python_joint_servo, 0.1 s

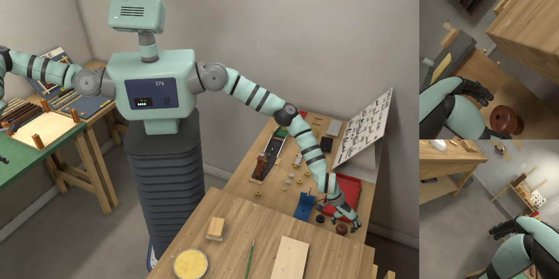R joints 30 114 -28 118 -121 73 -137, 397 -465 420, 0 0 -100, 87 -50 0, 81, tips 13 -10 103, 18 89 104, 3 90 105. L joints 24 66 -49 48 60 -41 79, 401 691 61, 0 0 -100, -50 -87 0, 54, tips 12 -6 104, 20 -72 105, 6 -72 105. Torso joints 431. Base. Camera 1100 223 1081, -77 -1 -63, 2 100 -5
right.servo_j([0.522, 1.984, -0.481, 2.054, -2.120, 1.278, -2.384])
right.gripper.move(0.081)
right.move_thumb(0.013, -0.010, 0.103)
right.move_index(0.018, 0.089, 0.104)
right.move_middle(0.003, 0.090, 0.105)
left.servo_j([0.423, 1.152, -0.853, 0.833, 1.041, -0.717, 1.371])
left.gripper.move(0.054)
left.move_thumb(0.012, -0.006, 0.104)
left.move_index(0.020, -0.072, 0.105)
left.move_middle(0.006, -0.072, 0.105)
torso.move(0.431)
base.move(0.000, 0.000, 0.000)

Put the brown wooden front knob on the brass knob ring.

left.servo_j([0.425, 1.113, -0.855, 0.779, 1.028, -0.674, 1.350])
left.move_index(0.020, -0.073, 0.105)
left.move_middle(0.006, -0.071, 0.105)
